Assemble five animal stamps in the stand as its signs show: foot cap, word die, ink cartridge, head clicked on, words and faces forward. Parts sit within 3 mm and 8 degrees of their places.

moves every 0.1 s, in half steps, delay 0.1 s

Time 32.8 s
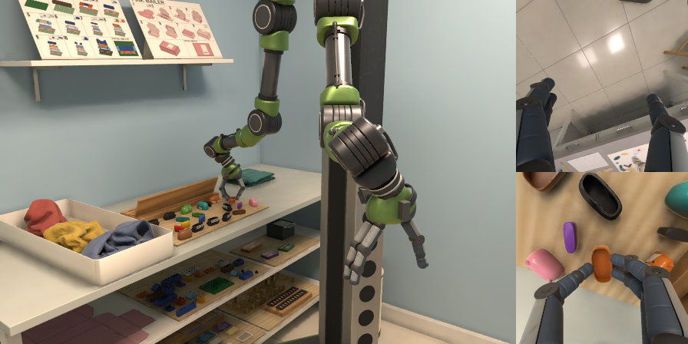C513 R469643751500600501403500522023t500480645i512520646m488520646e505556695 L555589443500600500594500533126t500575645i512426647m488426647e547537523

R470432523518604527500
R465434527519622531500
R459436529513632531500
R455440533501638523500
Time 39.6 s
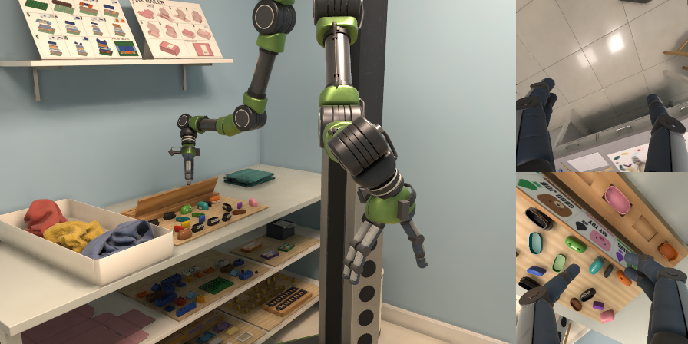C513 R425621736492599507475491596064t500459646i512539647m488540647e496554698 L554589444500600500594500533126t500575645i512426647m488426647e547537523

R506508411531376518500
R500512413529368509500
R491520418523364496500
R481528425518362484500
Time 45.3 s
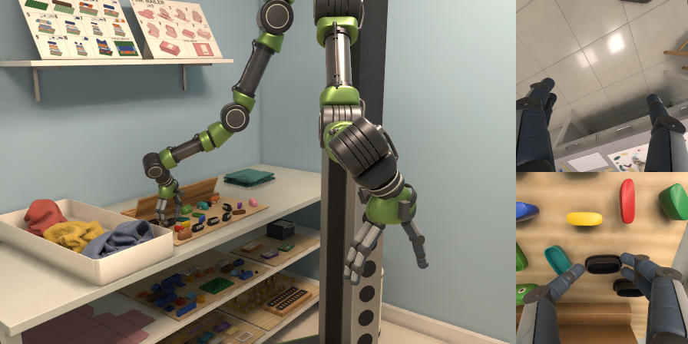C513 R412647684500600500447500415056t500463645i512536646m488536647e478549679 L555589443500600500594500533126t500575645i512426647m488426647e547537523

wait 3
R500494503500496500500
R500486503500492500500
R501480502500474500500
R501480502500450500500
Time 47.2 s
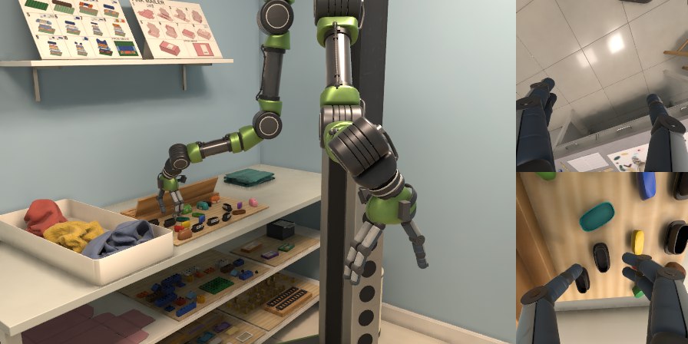C513 R412639684500600501582500443057t500462645i512537646m488537647e509556683 L555589443500600500594500533126t500575645i512426647m488426647e547537523

hold
hold
hold
hold
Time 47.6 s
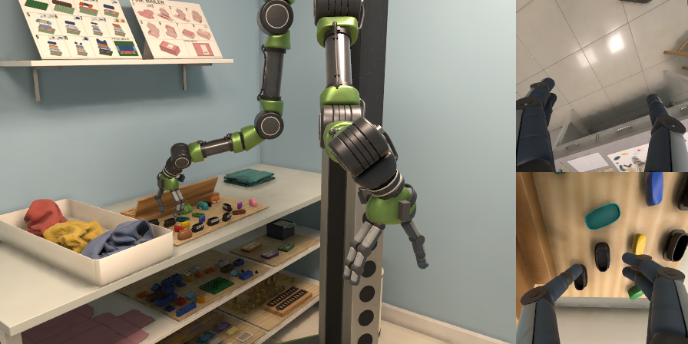C513 R412639684500600501585501447057t500462645i512537646m488537647e509556684 L555589443500600500594500533126t500575645i512426647m488426647e547537523

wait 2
R500504500497504500500t500505500i500495500m500495500
R499508498497506500500
R499510498t500505500i500495500m500495500
R500512500t500505500i500495500m500495500
R501514502t500505500i500495500m500495500
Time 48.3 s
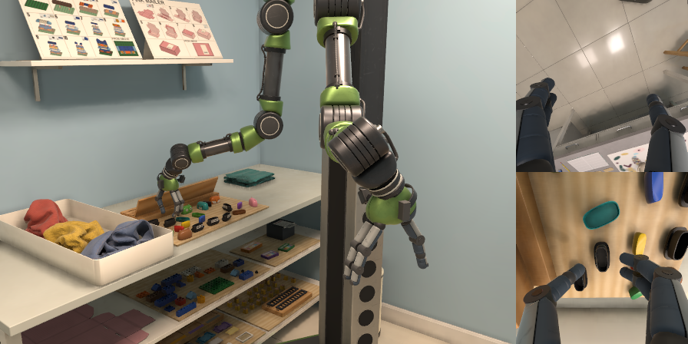C513 R412640684500600500584500445048t500467645i512532647m488532647e508556683 L555589443500600500594500534126t500575645i512426647m488426647e547537523

R501516502t500505500i500495500m500495500
R501516502t500505500i500495500m500494500
R501516502t500505500i500495500m500494500
R501522502499502498500t500505500i500495500m500494500
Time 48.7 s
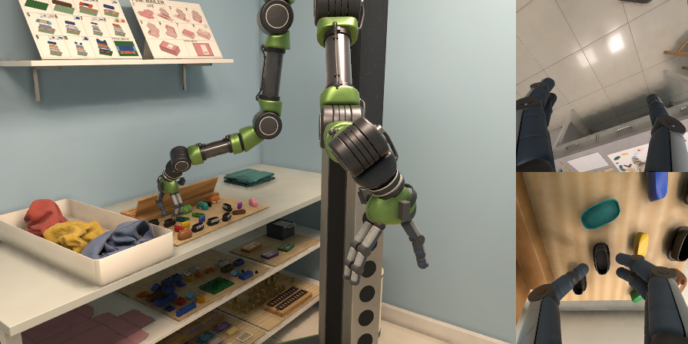C513 R412643684500600500583500445036t500473645i512526647m488526647e507556683 L555589443500600500594500533126t500575645i512426647m488426647e547537523

R500524503t500505500i500495500m500494500
R500520503t500505500i500495500m500494500
R503512503500502500500t500505500i500495500m500494500
Rt500504500i500495500m500494500
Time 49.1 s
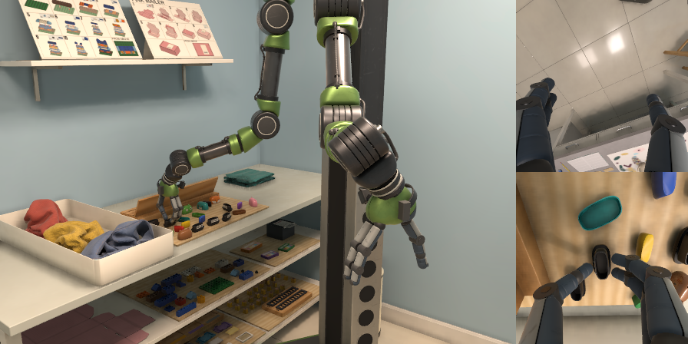C513 R412646684500600499583499444023t500479645i512520647m488519647e505556683 L554589443500600500594500534126t500575645i512426647m488426647e547537523

Rt500504500i500495500m500494500
R501500502t500499500i500495500m500499500
Rt500501500i500499500m500498499
Rt500505498i500498499m500495498
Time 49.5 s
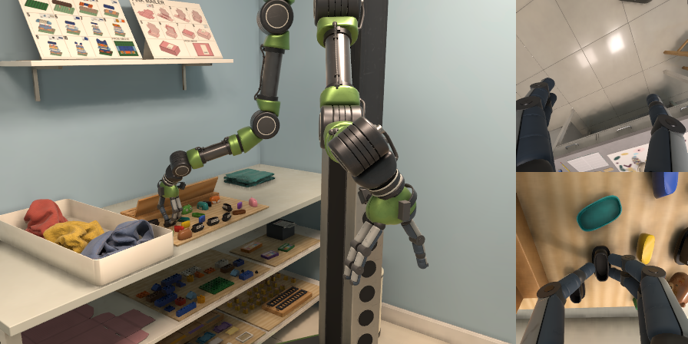C513 R412647684500600500583500444018t500481646i512516647m488516647e505556683 L555589443500600500594500534126t500575645i512426647m488426647e547537523

Rt500510497i500495498m500493498
Rt500512496i500493497m500491497
hold
R500500503i500492497m500490496
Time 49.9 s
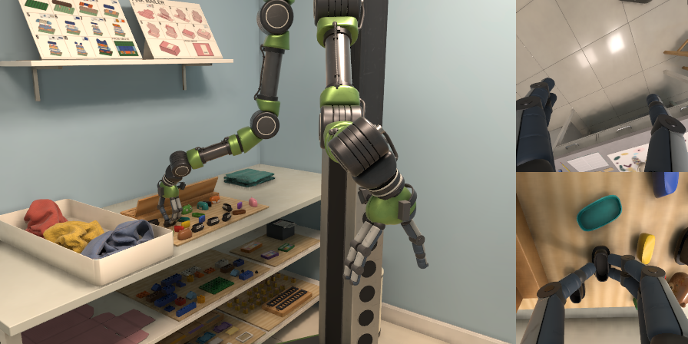C513 R412647684500600500583500444016t500483645i512516646m488515647e505556683 L554589443500600500594500533126t500575645i512426647m488426647e547537523

hold
hold
R500482506
R499462511
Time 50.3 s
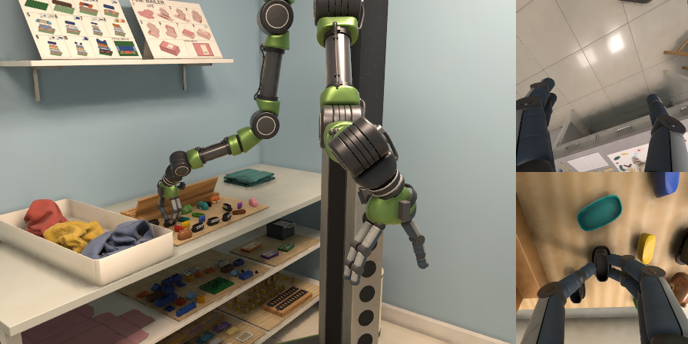C513 R412647684500600500583500444015t500483645i512516646m488515647e505556683 L555589443500600500594500534126t500575645i512426647m488426647e547537523

R496436527
R495418546500502500500
R490404572
R487400593499504498500
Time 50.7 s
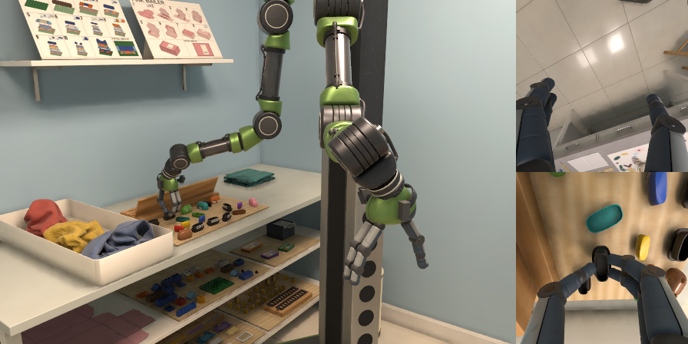C513 R411637688500600500582500443015t500483645i512516646m488515647e509556684 L555589443500600500594500533126t500575645i512426647m488426647e547537523

R482406609
R477416619499504498500
R472434628
R470452635500504500500
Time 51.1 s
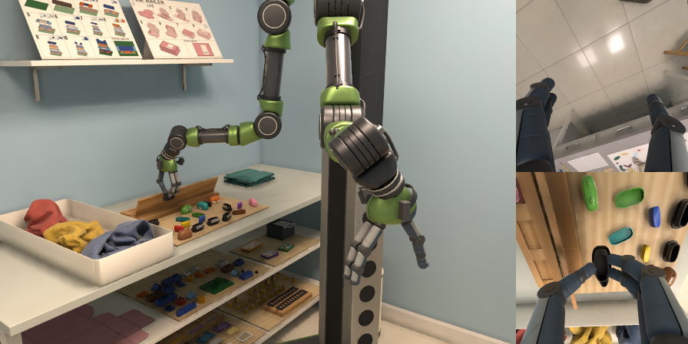C513 R409622705501600499581499442015t500483645i512516646m488515647e507556685 L555589443500600500594500534126t500575645i512426647m488426647e547537523

R467482641
R467510641500504500500
R467538638
R469556631502504499500
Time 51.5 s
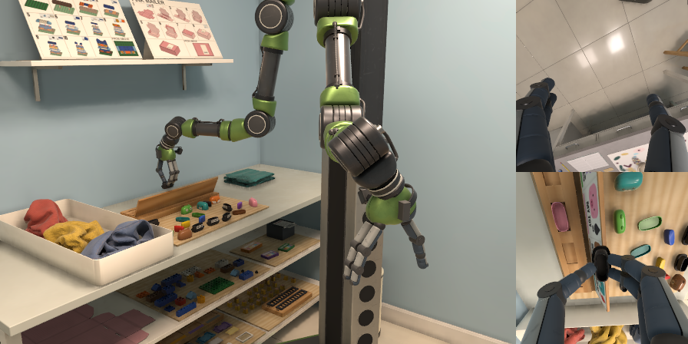C513 R403620727501600498580498440015t500483645i512516646m488515647e497555691 L555589443500600500594500534126t500575645i512426647m488426647e547537523

R475562616
R481560598
R487546568501502502500
R495530544
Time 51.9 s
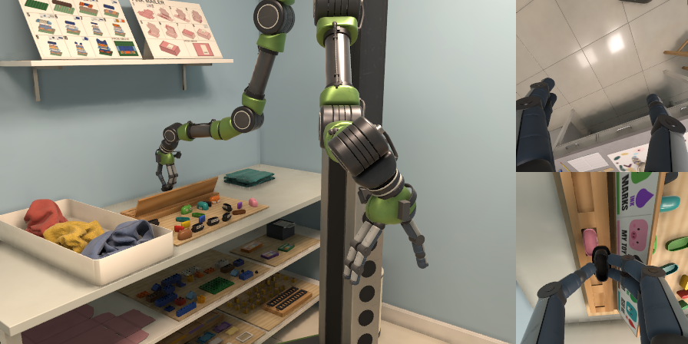C513 R399629745502600498579498439015t500483645i512516646m488515647e487551699 L554589443500600500594500533126t500575645i512426647m488426647e547537523

R498514523
hold
hold
hold
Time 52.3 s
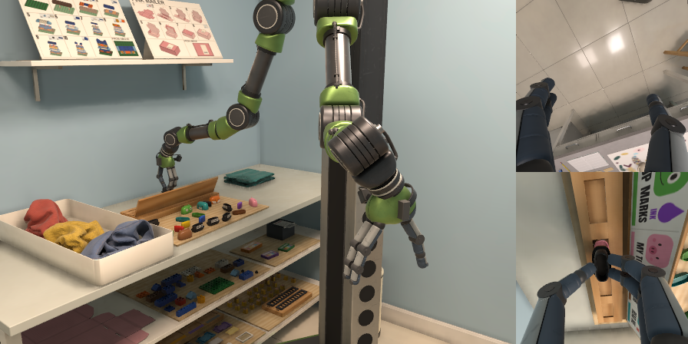C513 R399632749501600499579498439015t500483645i512516646m488515647e485550700 L555589443500600500594500534126t500575645i512426647m488426647e547537523

hold
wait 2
R503516500500494500500
R503532497501490502500
R503542497501490502500
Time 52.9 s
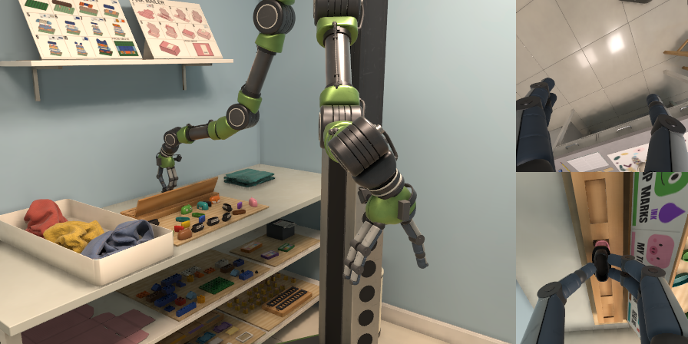C513 R399633749501600499580498440015t500483645i512516646m488515647e485550700 L554589443500600500594500533126t500575645i512426647m488426647e547537523

R504540499
R503532500
R503526500
R501516502
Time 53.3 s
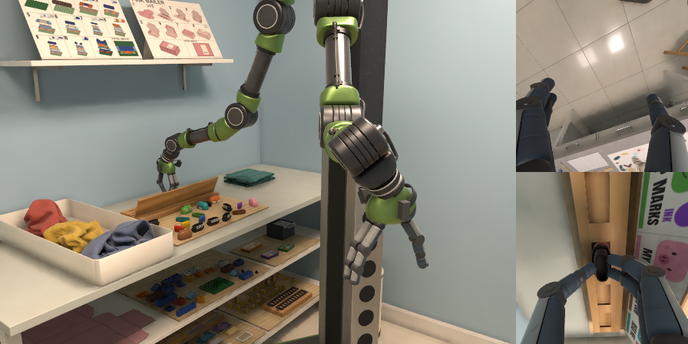C513 R399639748501600500582499443015t500483645i512516646m488515647e483549701 L554589443500600500594500533126t500575645i512426647m488426647e547537523

hold
hold
hold
hold
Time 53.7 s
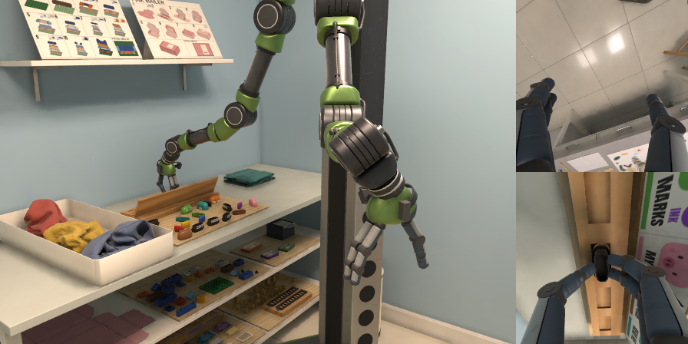C513 R399640748500600500582499443016t500483645i512516646m488515647e483549702 L555589443500600500594500533126t500575645i512426647m488426647e547537523

R501502502t500505498i500496499m500496499
R501500502t500499500i500499500m500499500
R501498502t500498500i500501500m500501500
R501496502t500497500i500503500m500503500
R501484502t500497500i500504500m500504500
R502468499t500493500i500508500m500509500
R504444486t500492500i500508500m500510500
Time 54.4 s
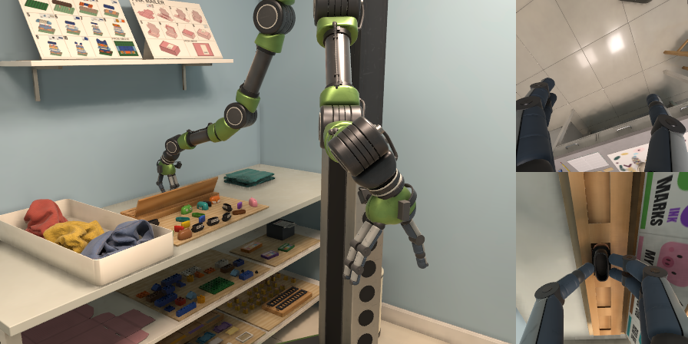C513 R399639748501600500582499443023t500479645i512519646m488519647e484550701 L554589443500600500594500534126t500575645i512426647m488426647e547537523

R507426468i500507500
R512420440501502502500m500504500
R514426415
R517442394503504503500
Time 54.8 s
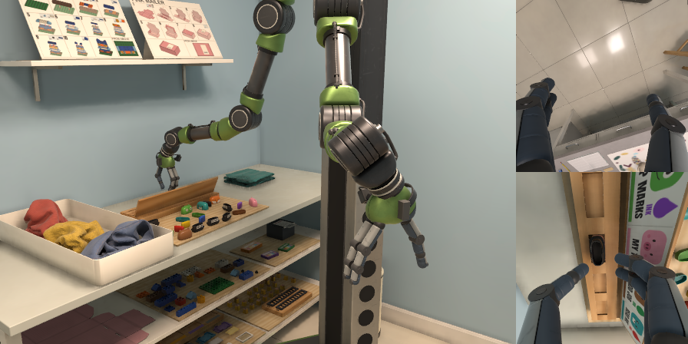C513 R400628742500600500582500442038t500472645i512527646m488527647e491553695 L555589443500600500594500534126t500575645i512426647m488426647e547537523

R518456379
R519470374500504503500
R520482373500502503500
R519494371500502503500
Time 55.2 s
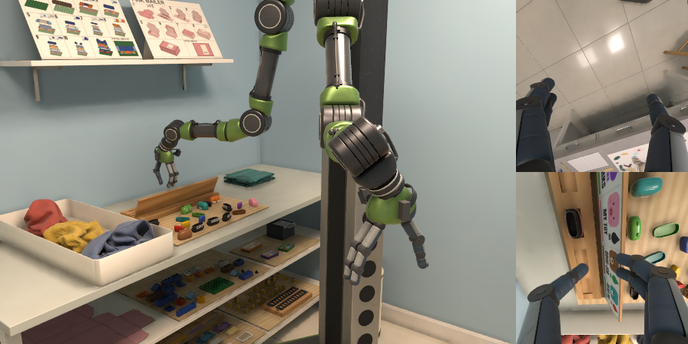C513 R402621723499600501581502441039t500472645i512528647m488527647e501555688 L555589443500600500594500533126t500575645i512426647m488426647e547537523

R518508372501502502500
R510522373501504502500
R504538378501504502500
R494556385500504503500
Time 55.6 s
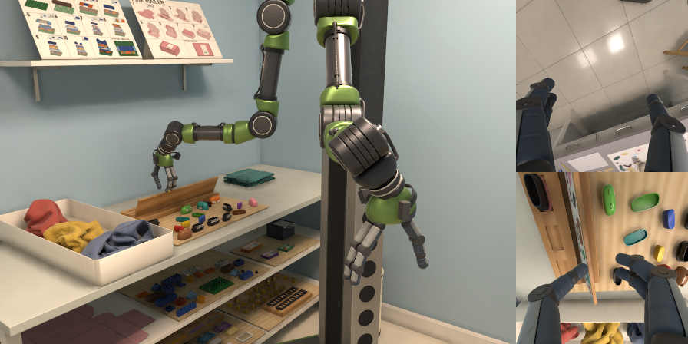C513 R404622702497600503580504440039t500472645i512528647m488527647e505556685 L555589443500600500594500533126t500575645i512426647m488426647e547537523

R486568394500502503500
R479572407500502503500
R479568423500502503500
R483554443
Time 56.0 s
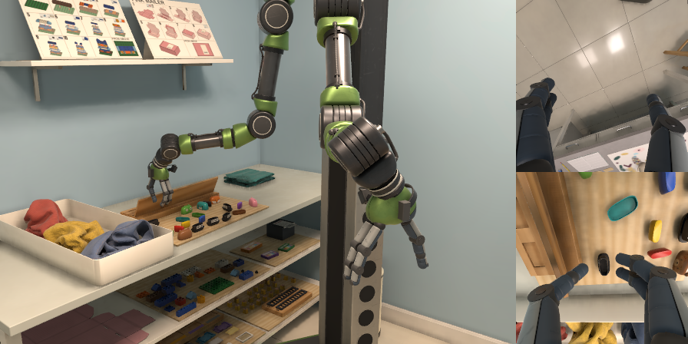C513 R401633685496600504579505438039t500472645i512528647m488527647e499555682 L554589443500600500594500533126t500575645i512426647m488426647e547537523

R490538464
hold
R498508494
hold
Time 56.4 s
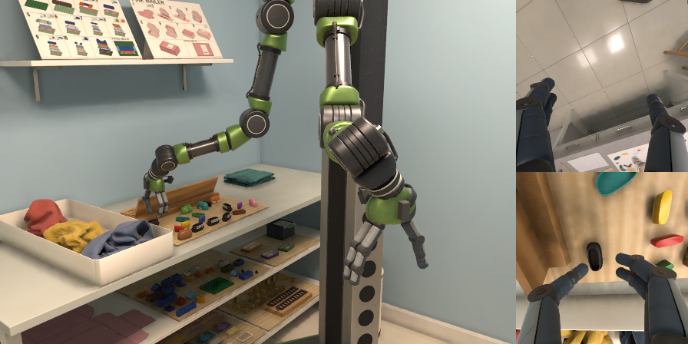C513 R399639679496600503578506438039t500472645i512528647m488527647e495555681 L554589443500600500594500533126t500575645i512426647m488426647e547537523

hold
R501500502
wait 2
R492524512t500504500i500495500m500495500
R484544519
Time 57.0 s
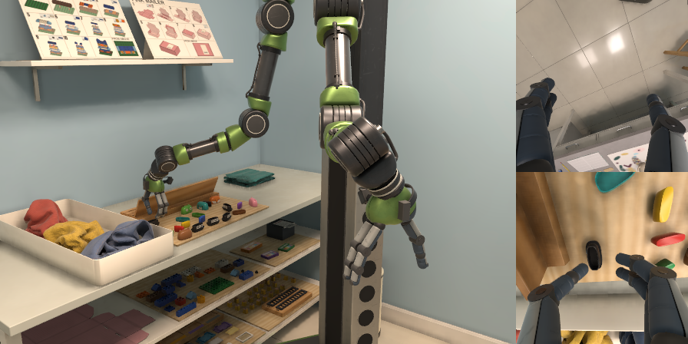C513 R399640679496600503578506438037t500472645i512527646m488527647e495554681 L555589443500600500594500533126t500575645i512426647m488426647e547537523

R481548521t500504500i500495500m500495500
R486536514501500502500t500504500i500495500m500495500
R492520509t500504500i500495500m500495500
Rt500504500i500495500m500495500
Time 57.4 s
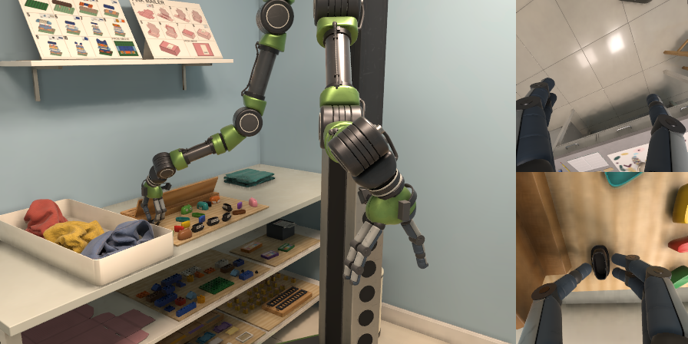C513 R396647681495600504578506438026t500478645i512520647m488520647e489553680 L554589443500600500594500533126t500575645i512426647m488426647e547537523

Rt500504500i500495500m500495500
Rt500504500i500495500m500495500
Rt500504500i500495500m500495500
Rt500499500i500498500m500499500
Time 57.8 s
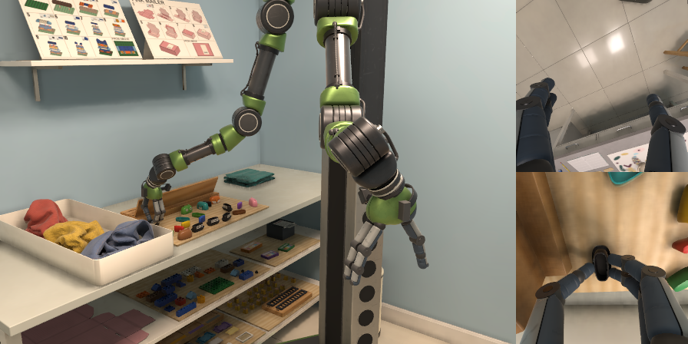C513 R396647682495600504578507438018t500480646i512516647m488516647e489553680 L555589443500600500594500534126t500575645i512426647m488426647e547537523

Rt500504499i500497499m500497499
Rt500508497i500495498m500494497
R506492500t500512496i500493497m500492497
R510476497i500493497m500492497
R521458498500504500500i500492497m500491497
R533438508500514500500
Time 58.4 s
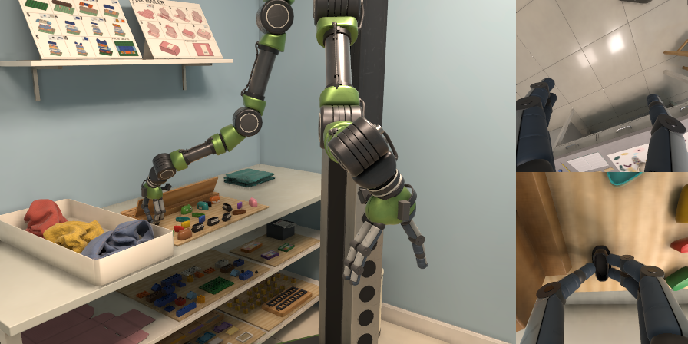C513 R397645681495600504578506438016t500482645i512515646m488515647e492554680 L554589443500600500594500533126t500575645i512426647m488426647e547537523

R543436523499538498500
R546442539499572498500
R544454552499602498500
R542464559499620498500
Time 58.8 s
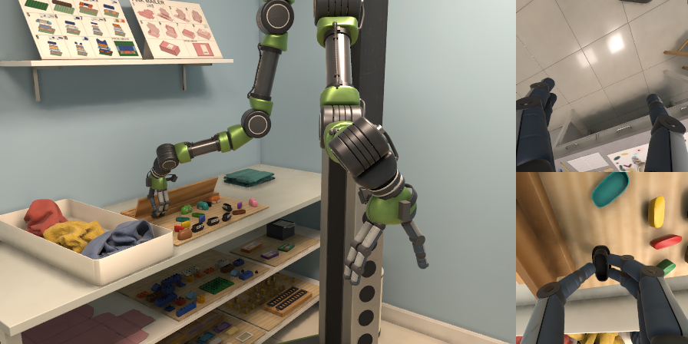C513 R403635684496600504561506421016t500482645i512515646m488515647e497555681 L555589443500600500594500534126t500575645i512426647m488426647e547537523

R537470563500626500500
R537474566502628499500
R537476568502628499500
R535478570500628497500
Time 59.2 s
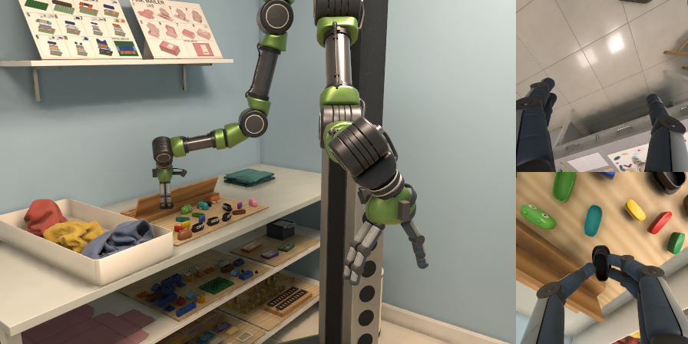C513 R410631694500600505498505400016t500482645i512515646m488515647e492554682 L554589443500600500594500533126t500575645i512426647m488426647e547537523

R534478571499628498500
R535478572498626501500
R535478572496622511500
R536480574495616528500
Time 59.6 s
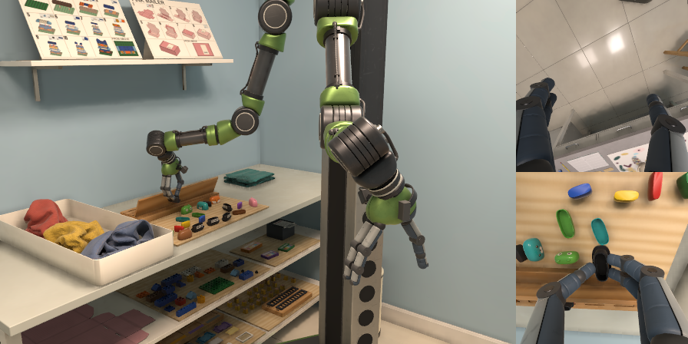C513 R415627704502600503434503425016t500482645i512515646m488515647e487552686 L555589443500600500594500534126t500575645i512426647m488426647e547537523

R536482574494614542500
R538482573492618546500
R535480572489626543500
R532480572486636536500
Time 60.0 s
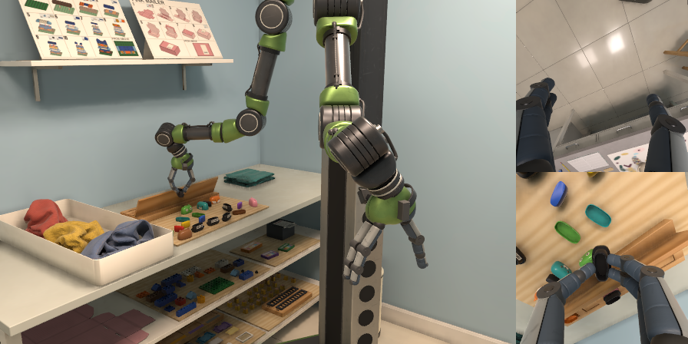C513 R421624716482598504403483480016t500482645i512515646m488515647e498555689 L555589443500600500594500533126t500575645i512426647m488426647e547537523

R525480573481642527500
R522480573477644517500
R519480575471644506500
R518480577466640497500
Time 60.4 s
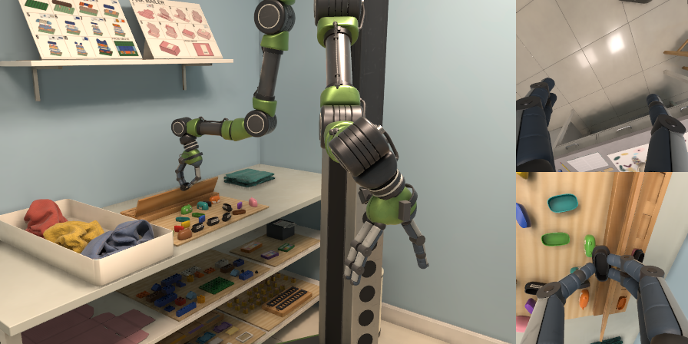C513 R425621727474596513421471555016t500482645i512515646m488515647e502555691 L555589443500600500594500533126t500575645i512426647m488426647e547537523

R512480579463634487500
R508482580461624478500
R503484581462616474500
R500488581467610476500
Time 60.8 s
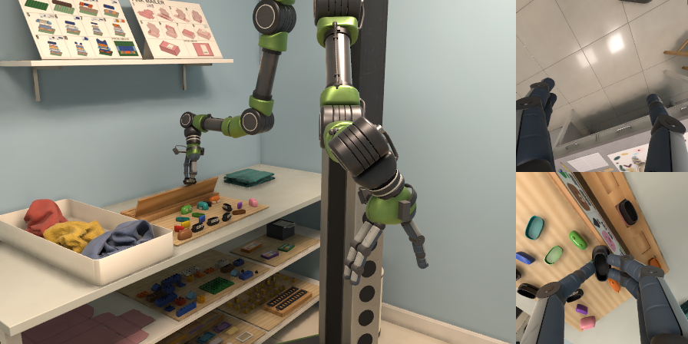C513 R427618739489599507479490597016t500482645i512515646m488515647e495553701 L555589443500600500594500534126t500575645i512426647m488426647e547537523

R498492581476612484500
R496498579485616492500
R495504578496622498500
R494510576503626503500
